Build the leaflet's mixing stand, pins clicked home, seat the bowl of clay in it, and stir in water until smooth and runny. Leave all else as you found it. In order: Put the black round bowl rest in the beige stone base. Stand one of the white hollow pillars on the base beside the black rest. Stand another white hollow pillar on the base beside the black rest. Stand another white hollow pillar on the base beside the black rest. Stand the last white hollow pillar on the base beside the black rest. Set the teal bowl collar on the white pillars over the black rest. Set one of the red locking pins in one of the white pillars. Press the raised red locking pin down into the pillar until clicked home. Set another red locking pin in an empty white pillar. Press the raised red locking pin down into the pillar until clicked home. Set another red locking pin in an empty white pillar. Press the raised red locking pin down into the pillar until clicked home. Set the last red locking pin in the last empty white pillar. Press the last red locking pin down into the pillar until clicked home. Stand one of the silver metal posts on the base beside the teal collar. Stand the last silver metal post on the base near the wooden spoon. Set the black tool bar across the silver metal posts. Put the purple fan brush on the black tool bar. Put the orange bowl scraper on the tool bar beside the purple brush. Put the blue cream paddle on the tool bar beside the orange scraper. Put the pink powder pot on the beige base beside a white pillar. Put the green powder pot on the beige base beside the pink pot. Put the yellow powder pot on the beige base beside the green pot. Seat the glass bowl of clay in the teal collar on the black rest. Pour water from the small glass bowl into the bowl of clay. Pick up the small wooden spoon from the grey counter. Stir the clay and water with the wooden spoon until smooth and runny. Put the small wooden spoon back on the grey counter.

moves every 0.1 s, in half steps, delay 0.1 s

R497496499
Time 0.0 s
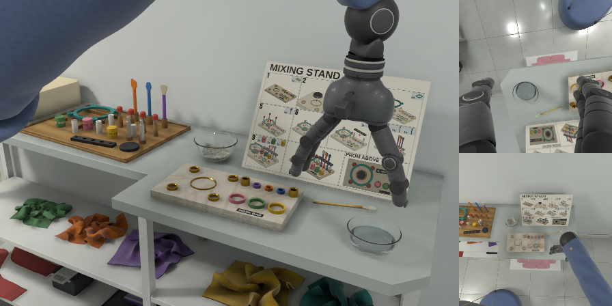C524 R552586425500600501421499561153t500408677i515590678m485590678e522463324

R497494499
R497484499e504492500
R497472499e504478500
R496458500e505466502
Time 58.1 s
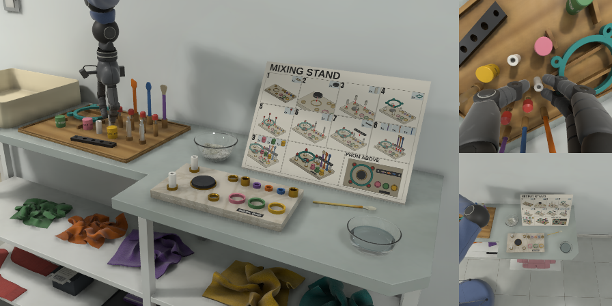C524 R408619596497600506456493590022t500478676i515522678m485522678e450494497

hold
hold
Rt500503501i500495500m500495500
Rt500504501
Ri500494500m500494500
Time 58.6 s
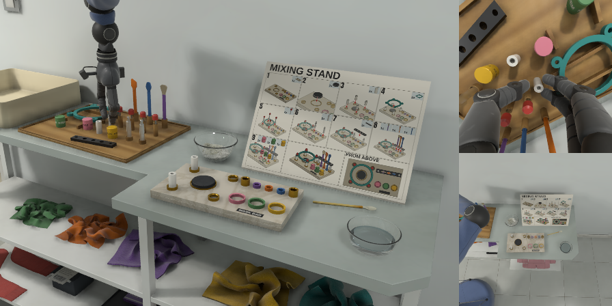C524 R408619596497600506456493590019t500479677i515520678m485520678e450495497

Rt500505500i500494500m500494500
Rt500506500i500494500m500494500
Rt500506500i500494500m500494500
Rt500501500i500494500m500499500
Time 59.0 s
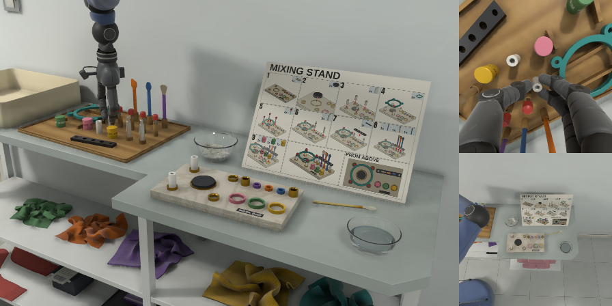C524 R408619596497600506456493590009t500483677i515514678m485514679e450495497

Rt500500499i500493499
Rt500506497i500496498m500495498
Rt500512496i500495497m500491497
R498496501t500512496
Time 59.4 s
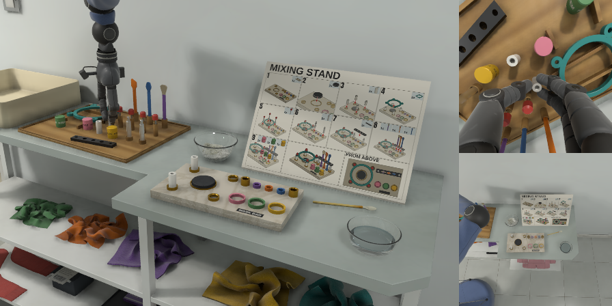C524 R408619596497600506456493590005t500484677i515510679m485513679e450495497

R498478501m500492497e498488501
R497454499i500494497e500470496
R499422498e500450491
R506404493
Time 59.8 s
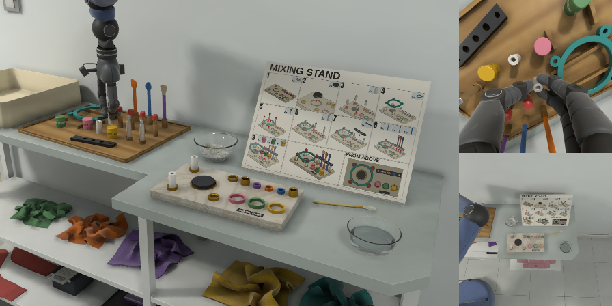C524 R408613596497600507456493590004t500486677i515511678m485513679e450488496

R532410465500502500500m500491496
R563434437498506501500t500510496i500493497m500490496
R586462416498506501500t500512495i500492497m500489496e553478409
R592484408498506501500e552484403
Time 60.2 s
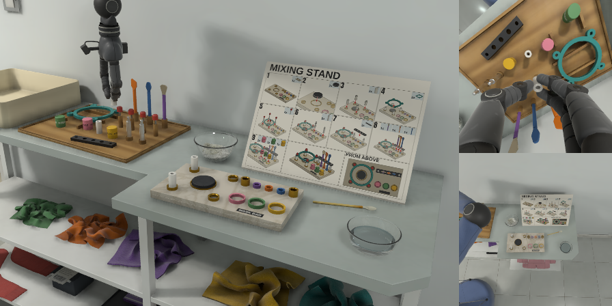C524 R417597587497600507458493591003t500486677i515511678m485513679e458480481

R593492406500508500500e551492397
R591492407500508500500m500489495e547498397
R593494406498508501500e542502396
R593496406497508499500e537504399
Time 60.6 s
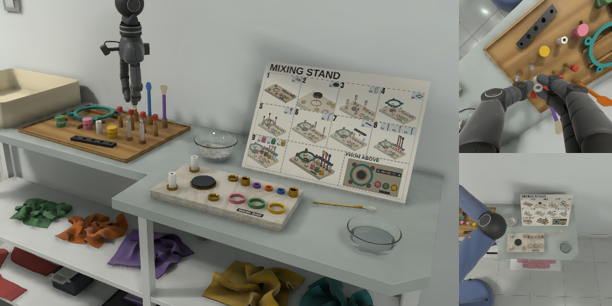C524 R434596570497600507462492592003t500486677i515511678m485513679e466478464

R593500406497508499500e532504399
R591502407500506500500e528506399
R591504407500506500500e523506399
R593506406497508499500
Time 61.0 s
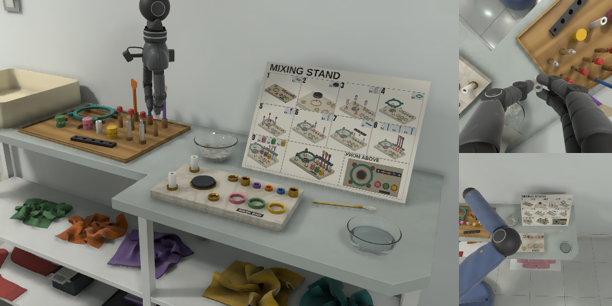C524 R457596548497600507468492594003t500486677i515511678m485512678e474478436

R594508408497508499500
R594512408499508498500e512516408
R591516407499506498500e509514410
R589516408499506498500e505514416
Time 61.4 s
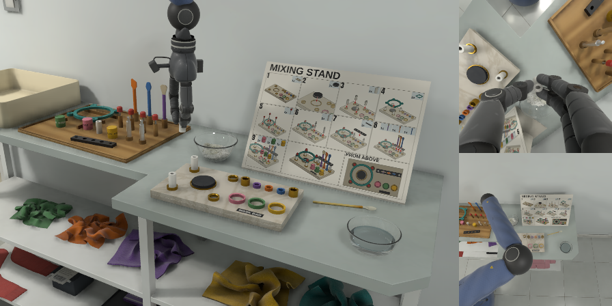C524 R475598531498600507473493596003t500486677i515511678m485512678e476480421

R589516408500508500500e502514420
R590516409500508500500
R584516415499506498500
R575516425499506498500
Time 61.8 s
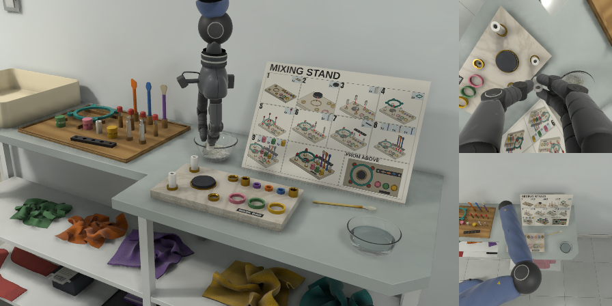C524 R496603509498600507478492597003t500486677i515511678m485512678e477484400

R551516449
R529516469499502498500e500510491
R510510489
R501500497499502498500
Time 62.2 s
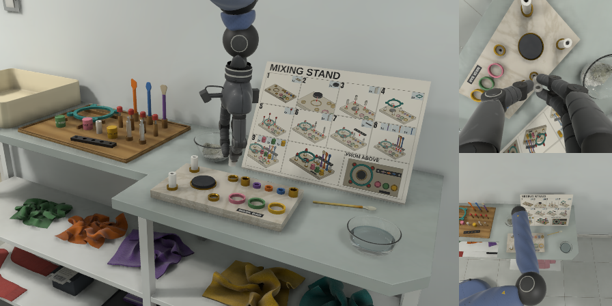C524 R507607499498600507480493598003t500486677i515511678m485512678e476485395

hold
R496496500
hold
hold
R496496502
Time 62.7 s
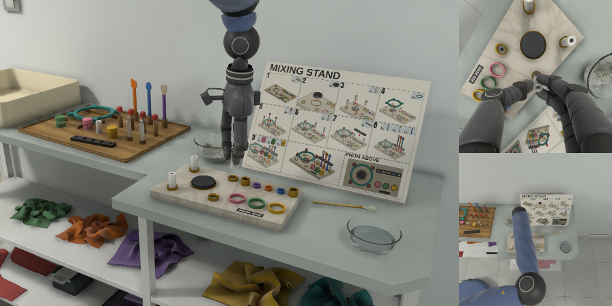C524 R507607499499600507481493598003t500486677i515511678m485512678e476485395

hold
R496496502
R496496502
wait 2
R496506500
R496516500503500501500
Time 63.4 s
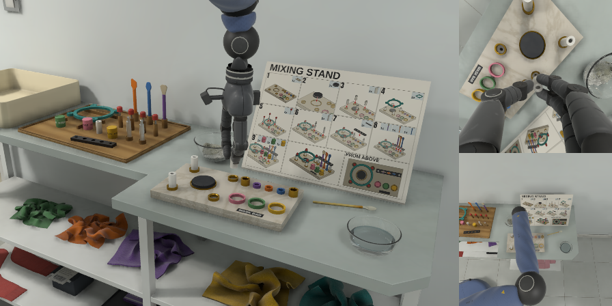C524 R506607499499600507481493598003t500486677i515511678m485512678e476486395

R497520499
R497516499503500501500
R498512501
R496508502502500499500
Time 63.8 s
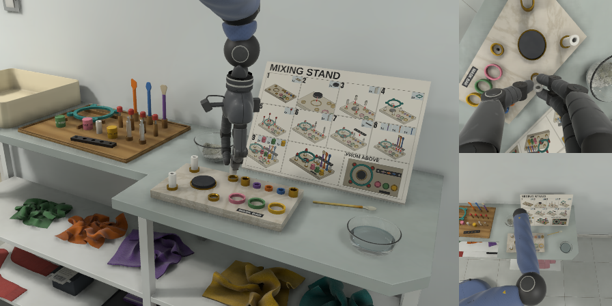C524 R506612499498600508481491598003t500486677i515511678m485512678e477488394

R496508500
R496506500
R497508499
R498508501
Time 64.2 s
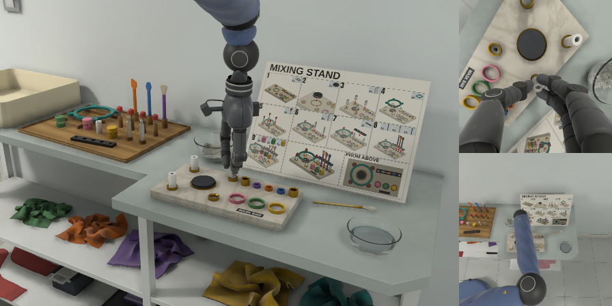C524 R506614499498600509481491598003t500486677i515511678m485512678e477489394

R497510499
R497508499
hold
hold
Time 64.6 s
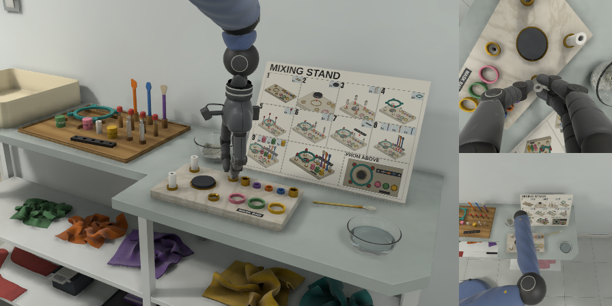C524 R506616499498600509481491598003t500487677i515511678m485512678e477491394

R498502501t500506498i500496499m500494498
Rt500499500i500499500m500499500
Rt500498500i500501500m500501500
Rt500497500i500503500m500503500
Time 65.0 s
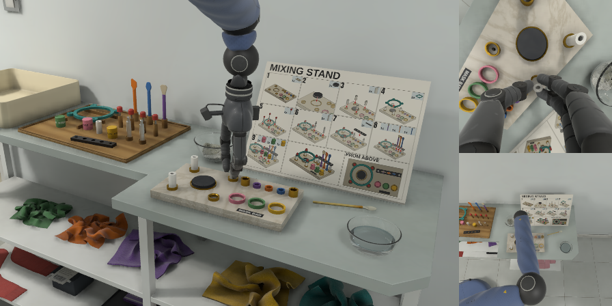C524 R506616499498600509481491598006t500485677i515512678m485513678e477491395

R497500499t500497500i500504500m500504500
Rt500493500i500509500m500508500
Ri500510500m500509500
Ri500507500m500506500
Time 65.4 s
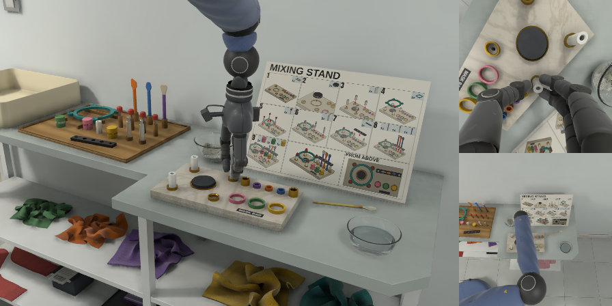C524 R506616499498600509481491598016t500480677i515517678m485518678e477491395

Ri500503500m500502500
hold
R496486502i500499500
R496466502e498484501
R482450508
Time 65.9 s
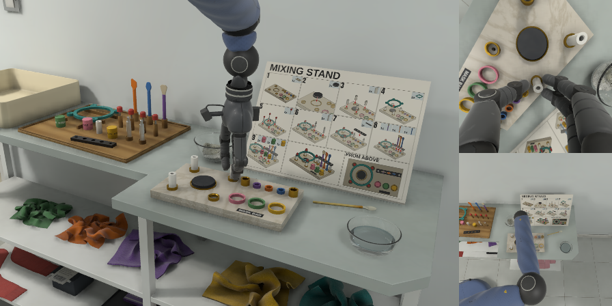C524 R506616499498600509481491598023t500477677i515522678m485522678e477491394

R457444520500502500500
R427454537499504498500
R399470549497506499500e503488534
R383482557498508501500e503490549
